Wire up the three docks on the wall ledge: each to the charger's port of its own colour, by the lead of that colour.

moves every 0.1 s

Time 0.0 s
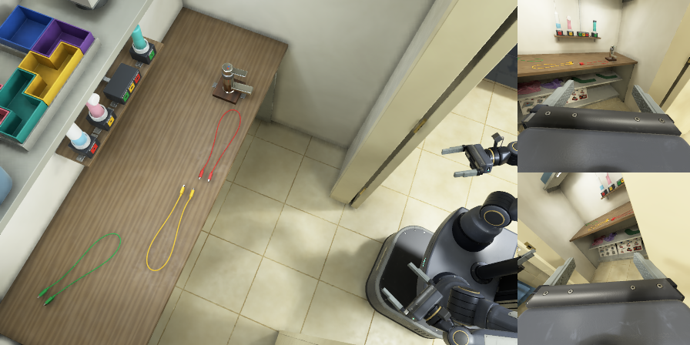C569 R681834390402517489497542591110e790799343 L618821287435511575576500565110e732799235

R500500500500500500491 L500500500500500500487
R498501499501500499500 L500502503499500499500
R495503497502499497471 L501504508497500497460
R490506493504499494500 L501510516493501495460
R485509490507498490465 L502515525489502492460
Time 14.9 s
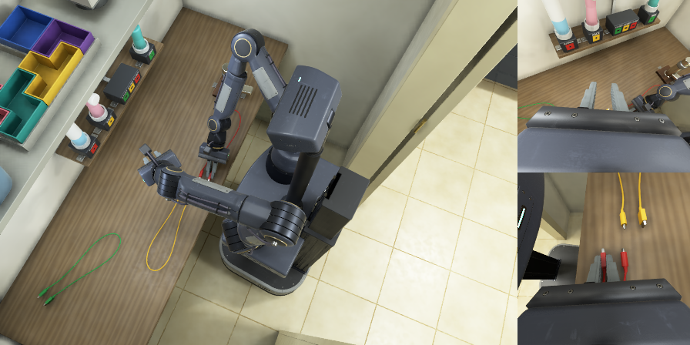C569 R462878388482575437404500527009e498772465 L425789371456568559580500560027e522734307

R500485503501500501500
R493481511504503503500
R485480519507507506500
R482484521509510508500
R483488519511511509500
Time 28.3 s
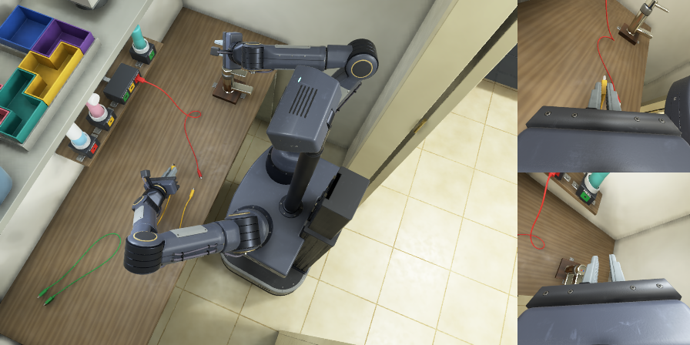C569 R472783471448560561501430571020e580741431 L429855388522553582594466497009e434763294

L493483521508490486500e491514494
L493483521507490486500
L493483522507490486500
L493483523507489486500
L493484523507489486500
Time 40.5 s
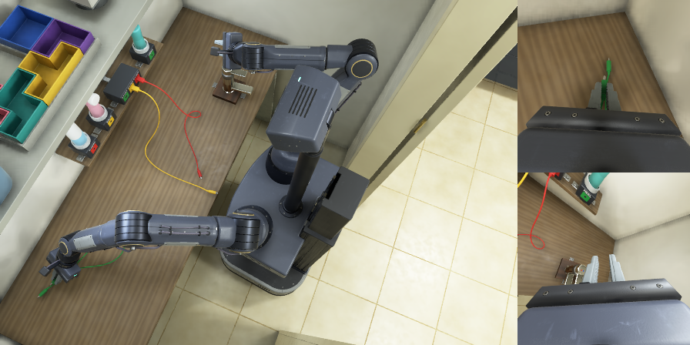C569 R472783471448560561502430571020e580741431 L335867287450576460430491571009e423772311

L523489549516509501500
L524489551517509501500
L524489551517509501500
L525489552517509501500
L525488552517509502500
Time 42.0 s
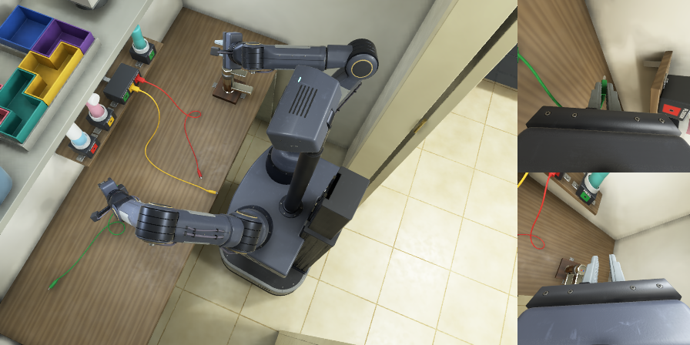C569 R472783471448560561502430571020e580741431 L371846369442561554470422555009e444748310

L525483549516508504500
L526482549517508504500
L526482548516508504500
L525482548515508504500
L524480548515508505500
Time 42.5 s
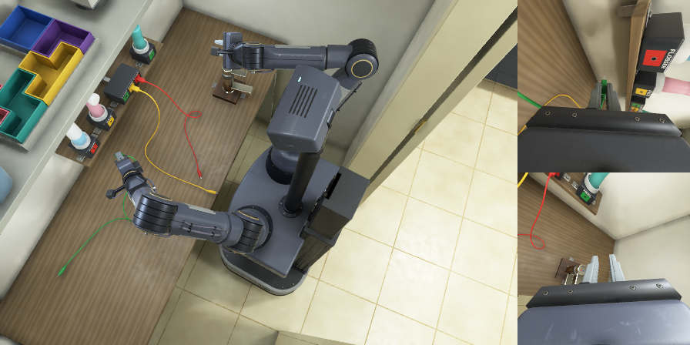C569 R472783471448560561502430571020e580741431 L384837395448537577484407533009e442749316

L525480547516508505500
L525480546515508505500
L524480546515507505500
L523479547514507505500
L522478548513507505500
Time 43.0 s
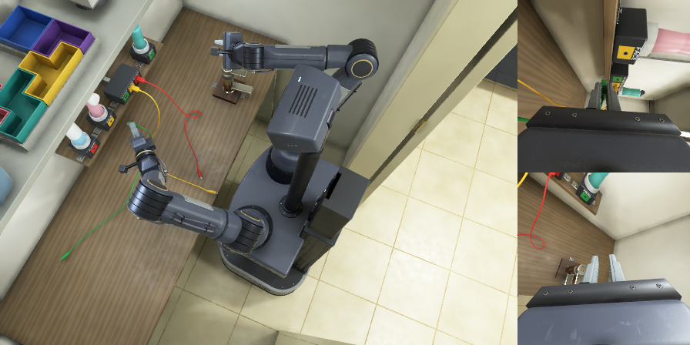C569 R472783471448560561502430571020e580741431 L396827421457510590496400509009e436755326

L519479546510506504500
L514481542507504503500
L506487530504502502500
L500492519
L498496508
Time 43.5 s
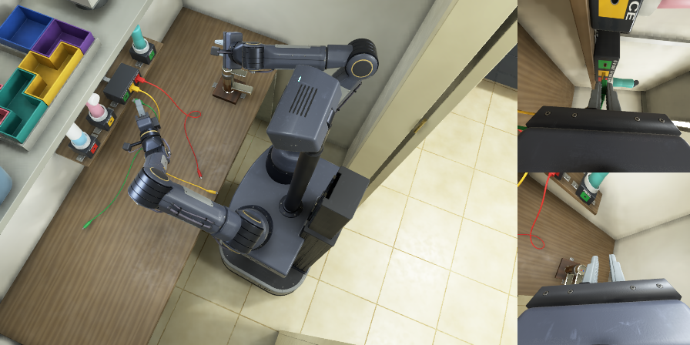C569 R472783472448560561502430571020e580741431 L399820438461500592500400500009e435759336

L500498502
hold
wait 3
L500499498
hold
hold
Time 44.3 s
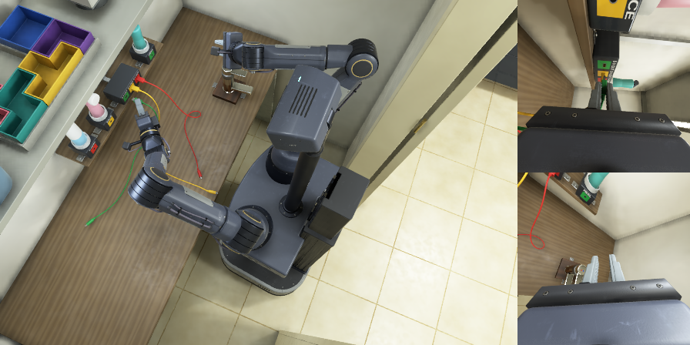C569 R472783472448560561502430571020e580741431 L399819438461500592500400500009e435759336

hold
L497500501
L493500502
L489500504
L487499505
L489499504
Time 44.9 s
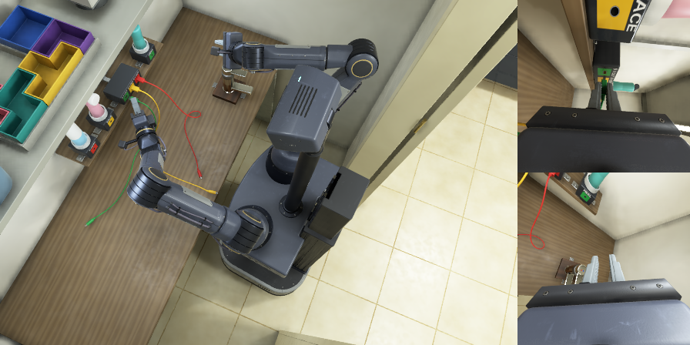C569 R472783472448560561502430571020e580741431 L395820440461500592500400500009e433760337

L492500503
L493499502
L492499503500499500500
L490499503500497500500
L488499504
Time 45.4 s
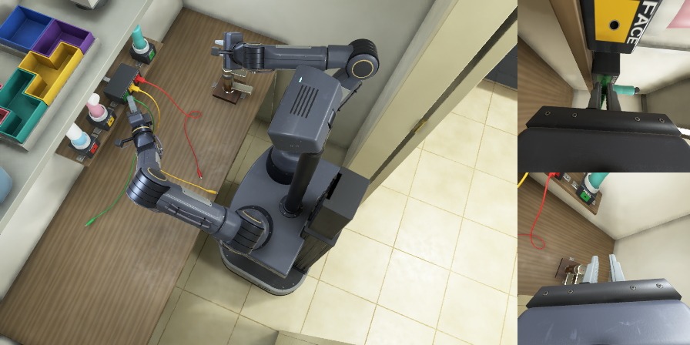C569 R472783471448560561502430571020e580741431 L392820441461500592500400500009e432762338

L488499504500497500500
L489499504
hold
L490499503
L495499501501499500500
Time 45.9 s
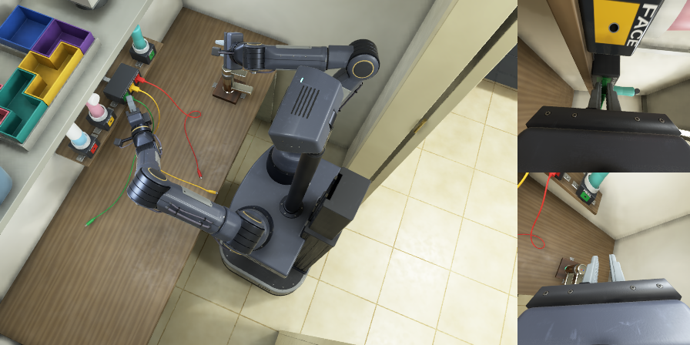C569 R472783471448560561502430571020e580741431 L391820441461500592500400500009e432762338

L500499498501500500500
L501499498500500500500
hold
hold
L501500498500500500511
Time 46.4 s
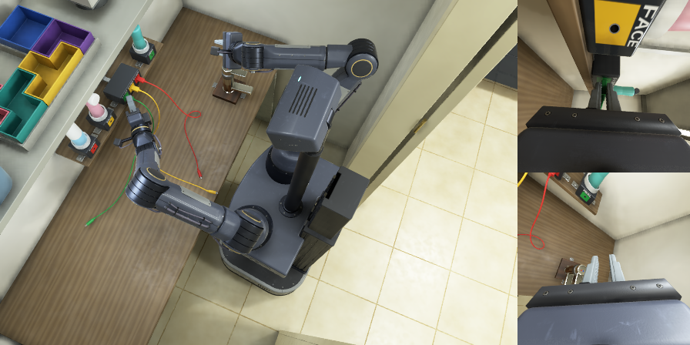C569 R472783472448560561502430571020e580741431 L391820441461500592500400500009e432762337

hold
hold
hold
L501498498
L503498493
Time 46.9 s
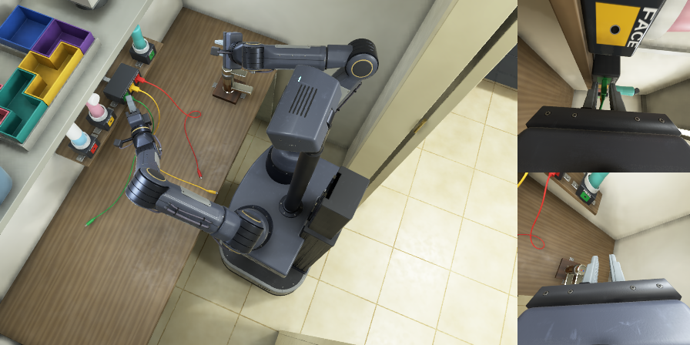C569 R472783472448560561502430571020e580741431 L391820441461500592500400500020e432762337

L507499485
L512501472499500499500
L516504462496500498500
L515510460491499495500
L513517465487498492500
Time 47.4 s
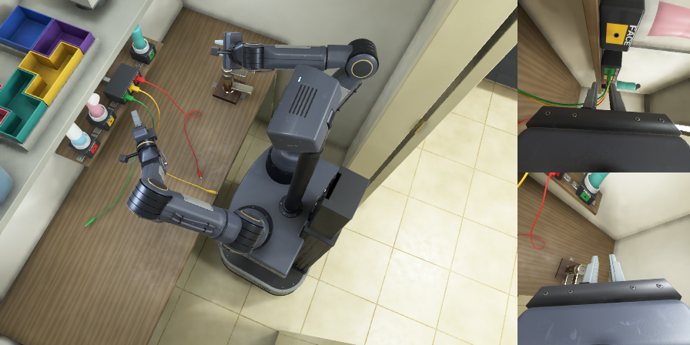C569 R472783471448560561502430571020e580741431 L398823425461510591494401509020e436755327

L510521471485497490500
L508522474484497490500
L507521475484498491500
L506522473483498491500
L504522474483498492500
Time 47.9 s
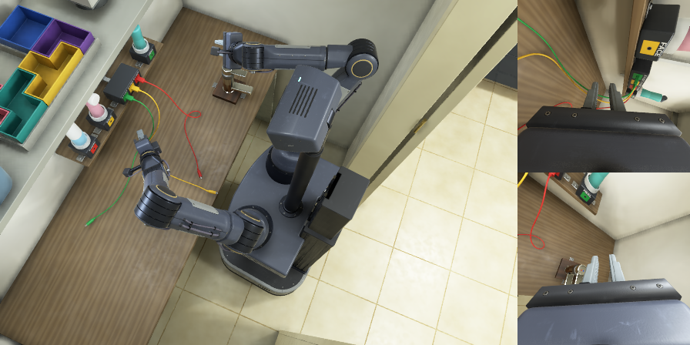C569 R472783471448560561502430571020e580741431 L402835411461543582476410536020e444748320

L503522474483498493508
L501522473482499494500
L499522472482499494500
L496521472482498495500
L495521472482498496500
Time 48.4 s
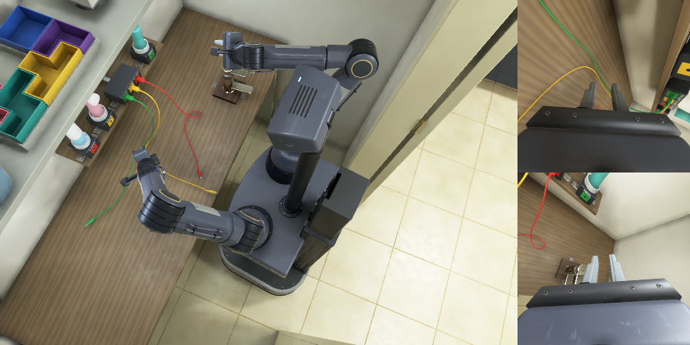C569 R472783471448560561501430571020e580741431 L401847396466571562465429561028e447746317

L494520471482498496500
L491520471482498497500
L489519471481498498500
L486518470481498499500
L484516470481497500500
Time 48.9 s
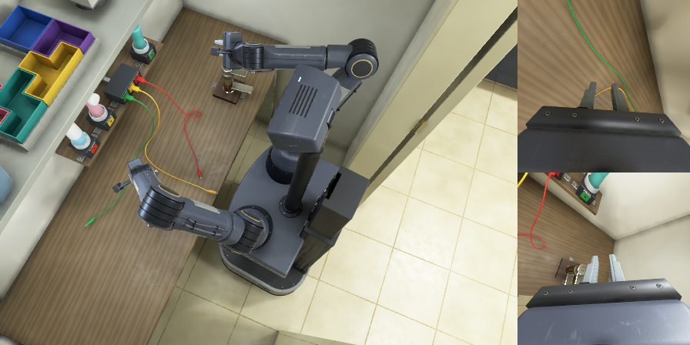C569 R472783472448560561502430571020e580741431 L396858381468588534459455580028e446746319

L482515470481496501500
L479513471482496503500
L478512472482496504500
L477509474483495505500
L475508474483494506500
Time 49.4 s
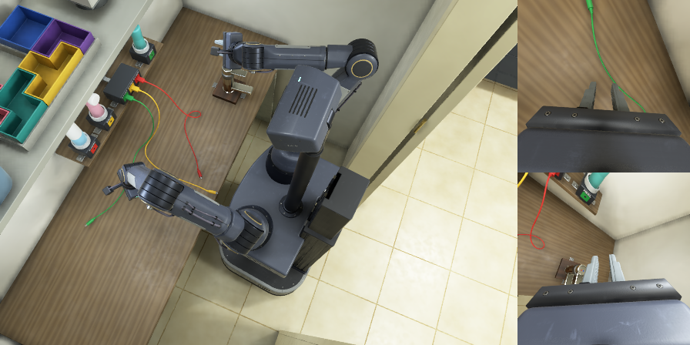C569 R472783471448560561502430571020e580741431 L384864366462592501454480587028e444749332

L474506475483493507500
L474505477484493507500
L474504478485492508500
L474503478486491509500
L474501480487490510500
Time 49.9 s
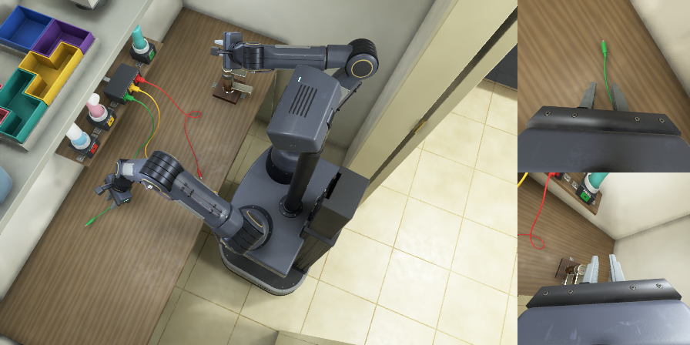C569 R472783471448560561502430571020e580741431 L370867354452582469443498582028e442756347

L474501481488489510500
L471501481490489510500
L469501481492490509500
L474503484495494506500
L483504490498498503500
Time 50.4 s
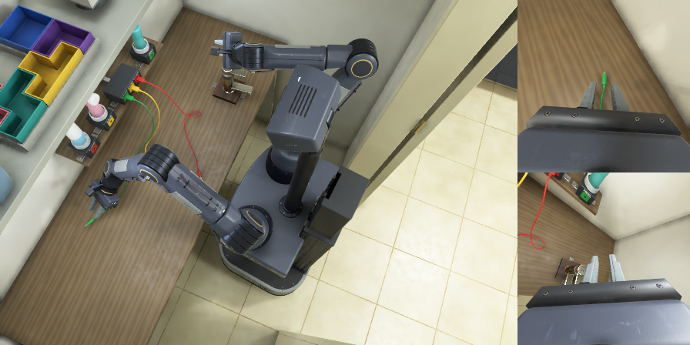C569 R472783472448560561502430571020e580741431 L356868345448570450431500572028e437768357

L492502494
L498500498500500501500
L500499500
hold
hold
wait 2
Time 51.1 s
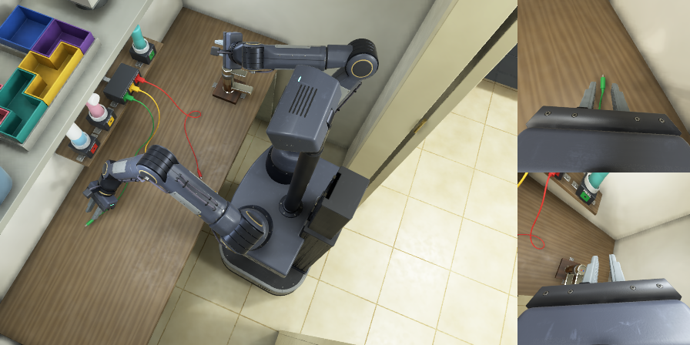C569 R472783471448560561502430571020e580741431 L355868344448569450431500572028e435770357

L501499500
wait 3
L499503498
L497507496
L494513493
L492518491
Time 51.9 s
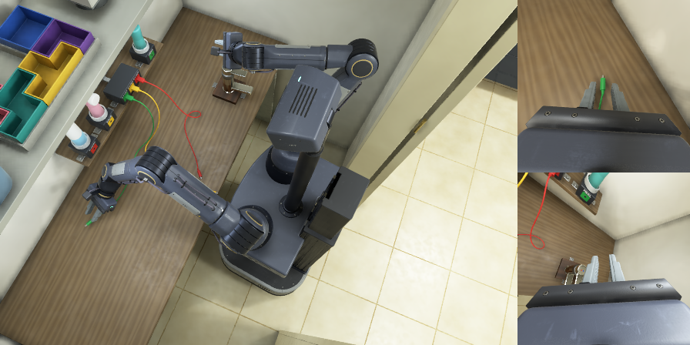C569 R472783472448560561502430571020e580741431 L353873343448569450431500572028e434772357

L492518491
L494515493
L496510495
L498505497
hold
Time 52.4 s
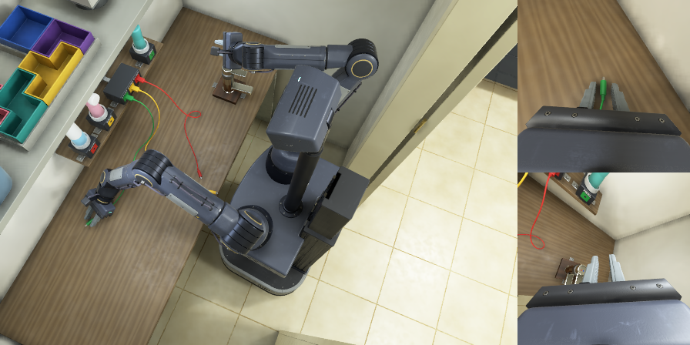C569 R472783471448560561502430571020e580741431 L350879340448569450431500572028e430778357

hold
L501499499500500500472
hold
hold
hold
hold
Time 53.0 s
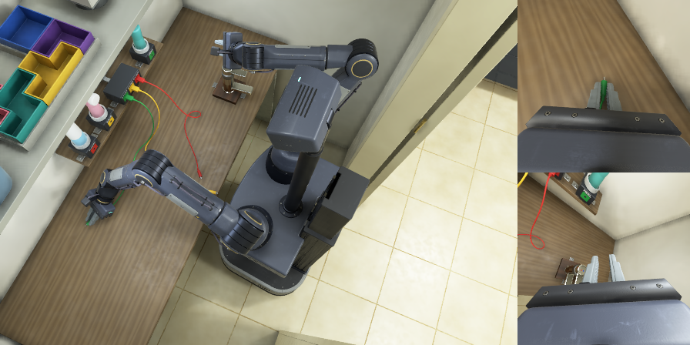C569 R472783471448560561502430571020e580741431 L350879340448569450431500572010e430778357

hold
L501498500
L502492501
L505485502
L517476504501501500500
L530471507502504500500
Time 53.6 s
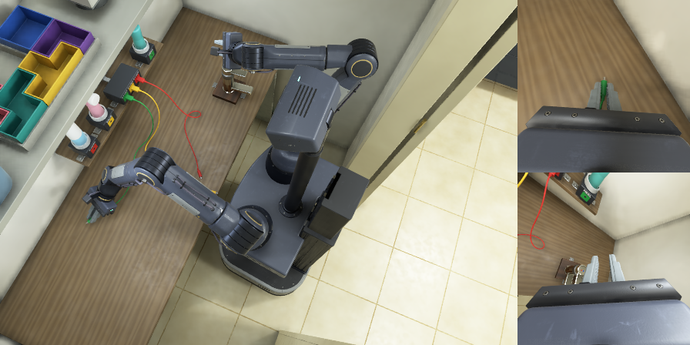C569 R472783471448560561501430571020e580741431 L355871341447569451432499573010e433772356

L539469511503508500500
L543470514504512500500e540458501
L543471518505514501500e543460498
L544471522506516501500e543462492
L542474524506516500500e540466486
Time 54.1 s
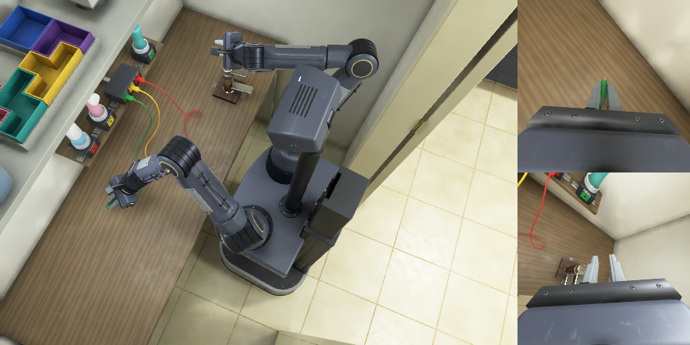C569 R472783472448560561502430571020e580741431 L377856351436572472452491587010e454751355

L541474526507516500500e539469482
L540475529507515500500
L539476531506515500500
L538476534506515500500
L537476537507515500500
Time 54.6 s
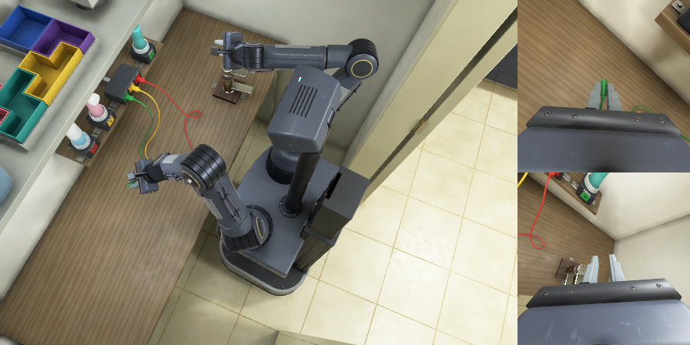C569 R472783472448560561502430571020e580741431 L398843369432573500478480595010e472737343

L536478539507514500500
L534479540506513499500
L532480542506512499500
L531481545507512500500
L529482546507511500500e511498499
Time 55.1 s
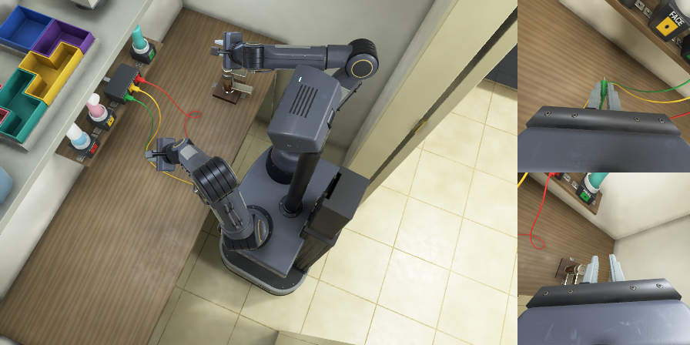C569 R472783472448560561502430571020e580741431 L414833392435572524500469595010e480732334

L527482548507511499500e509499504
L525484551507511499500e506500508
L521486550507510500500
L520486553507509500500
L518487552507508500500
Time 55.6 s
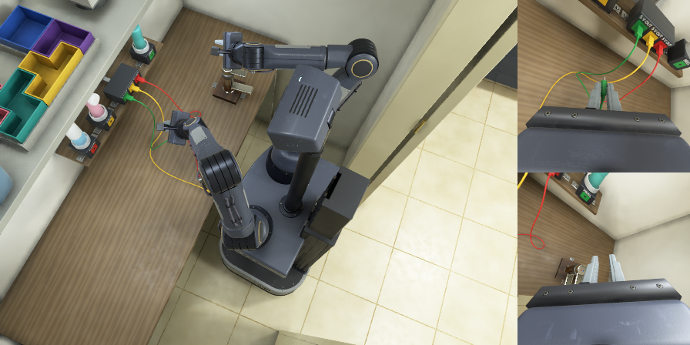C569 R472783472448560561502430571020e580741431 L426825420441568543516458589010e483733339

L515489554507507500500
L512490554507507500500
L508491554506506500500
L505491555507506500500
L502493555507505500500
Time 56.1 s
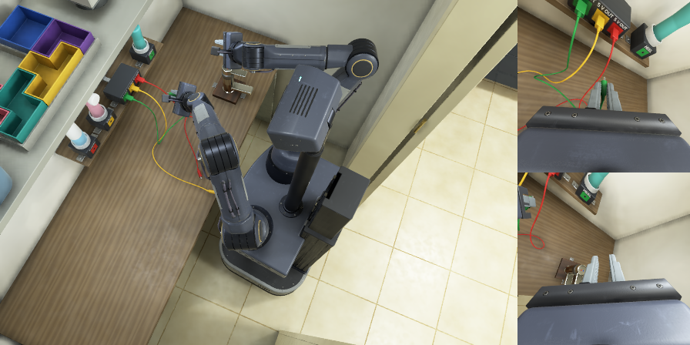C569 R472783472448560561502430571020e580741431 L430821449447563557526448581010e482738353

L499494555507504501500
L494496554506502501500
L489496552506502501500
L482497548505501501500
R500499498 L478498541
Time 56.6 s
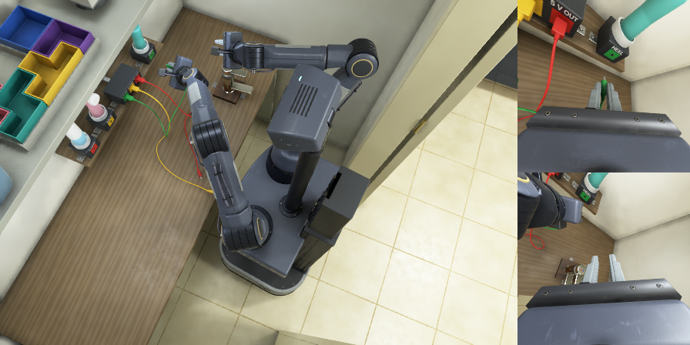C569 R472783472448560561502430571020e580741431 L424819478448556564529441575010e474751370

L479499527502500500500
L483499514
L490498505
hold
hold
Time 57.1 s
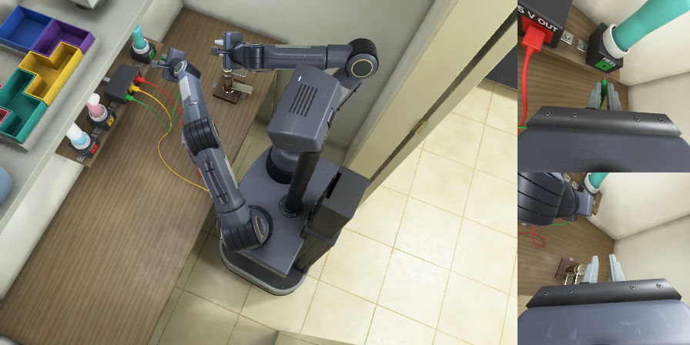C569 R472783472448560561502430571020e580741431 L418819484448556565529440574010e467758375

hold
hold
hold
L500499497
hold
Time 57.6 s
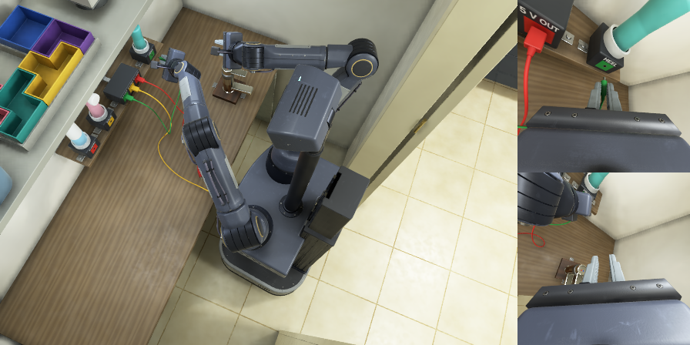C569 R472783472448560561502430571020e580741431 L417819483448556565529440575010e467758375

hold
hold
L497498500
L492499502
L488500503
L488499504501501500500
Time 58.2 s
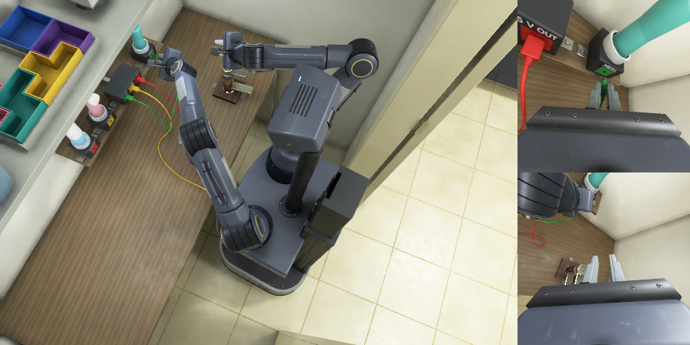C569 R472783472448560561502430571020e580741431 L414819485448556565529440575010e464760375

L489499503
L491498502501500501500
L492499502
L492499502501499501500
L490499503501499502500
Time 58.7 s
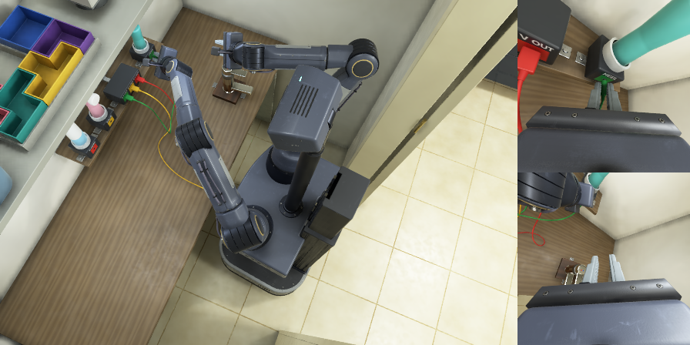C569 R472783471448560561502430571020e580741431 L410819486448555566530440574010e461763376

L489499504501498503500
L489499504
L489499503
L489499503502499502500
L490499503
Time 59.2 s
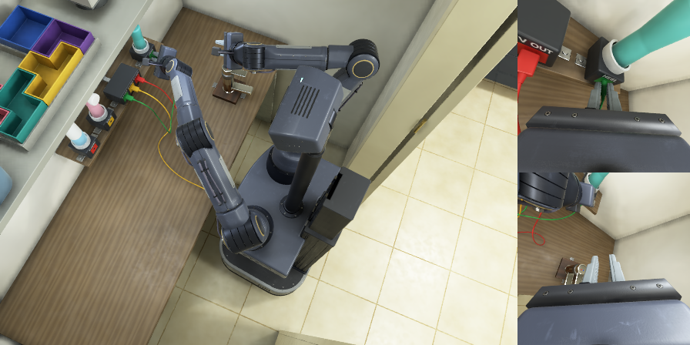C569 R472783471448560561502430571020e580741431 L409819487447554565530440574010e461764377

L495498501501500500500e503500501
L500498498500501499500e502497498
L502498498e501497498
Le500499500
hold
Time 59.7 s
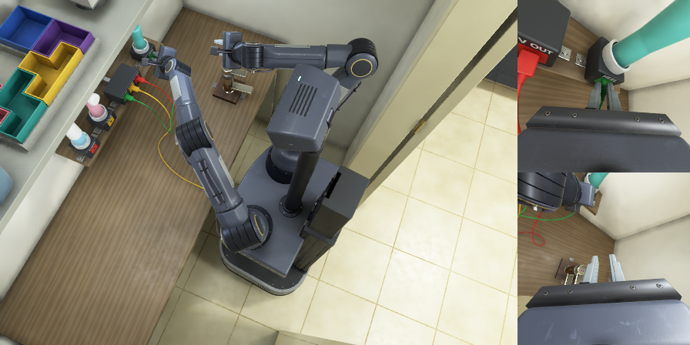C569 R472783472448560561502430571020e580741431 L409819487448555565530440574010e461763376

hold
hold
hold
L501498498500500500511
hold
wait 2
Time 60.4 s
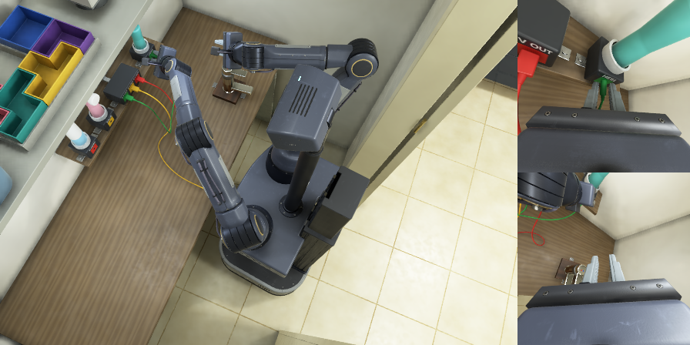C569 R472783472448560561502430571020e580741431 L410819487448555565530440574021e461763376

L501499498
hold
L502498496
L506493491
L513486482500502500500
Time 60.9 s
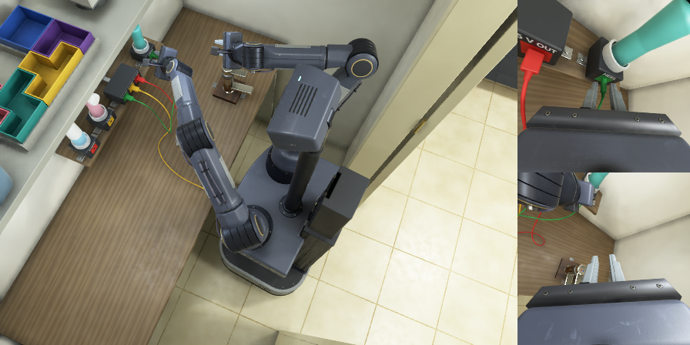C569 R472783472448560561502430571020e580741431 L411818484448555566530440574021e462761375

L521480472500504501500
L524482465500507502500
L524491465499513504500
L520501468499517505500
L517506472499519505500
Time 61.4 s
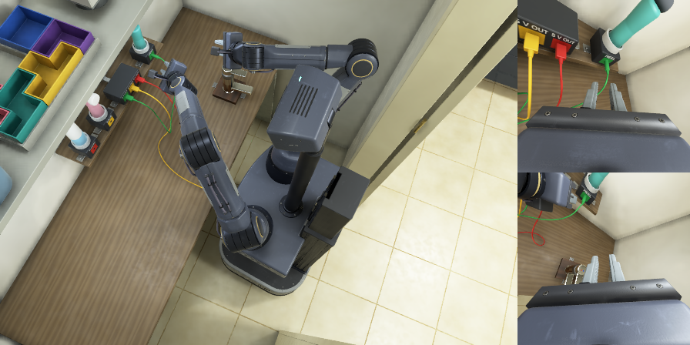C569 R472783472448560561502430571020e580741431 L423813468460553575549443566021e468746360

L516508475499519505500
L515509475499519505500
L515509475500519504500
L513509474500519504500
L512510475500519505500
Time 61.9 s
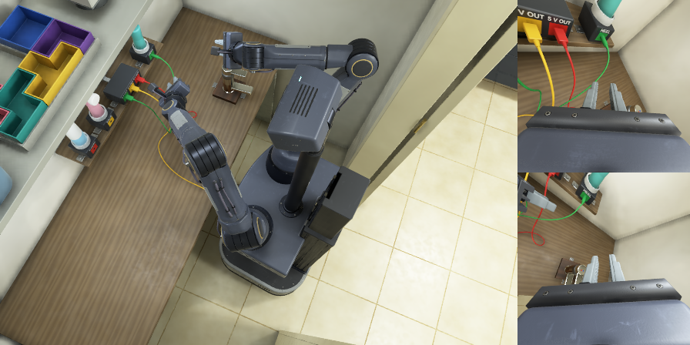C569 R472783472448560561502430571020e580741431 L430817456483551584573449545021e473740353

L512510475500519505500
L512510476501519505500
L512510477501518505500
L511511477501518505500
L511511476500519505500
